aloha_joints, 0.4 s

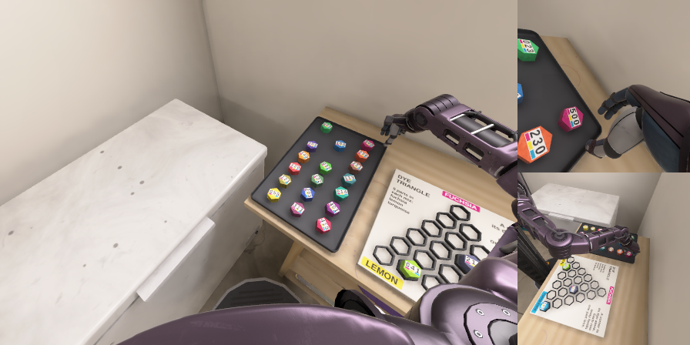R joints 68 70 -76 78 62 -51 39, 550 -463 923, 0 0 -100, 93 -37 0, 40, tips 13 13 105, 20 65 105, 5 66 105, -8 34 55, -18 33 49. Torso joints 674. Base. Camera 123 -9 1385, 57 -4 -82, -8 -100 0
[1.191, 1.219, -1.331, 1.360, 1.080, -0.888, 0.675, 0.50, 0.013, 0.013, 0.105, 0.020, 0.065, 0.105, 0.005, 0.066, 0.105, -0.008, 0.034, 0.055, -0.018, 0.033, 0.049, 0.674, 0.000, 0.000, 0.000]

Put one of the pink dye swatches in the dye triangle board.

[1.215, 1.107, -1.393, 1.313, 0.953, -0.930, 0.893, 0.50, 0.013, 0.013, 0.105, 0.020, 0.065, 0.106, 0.005, 0.065, 0.105, -0.008, 0.034, 0.054, -0.018, 0.033, 0.049, 0.674, 0.000, 0.000, 0.000]
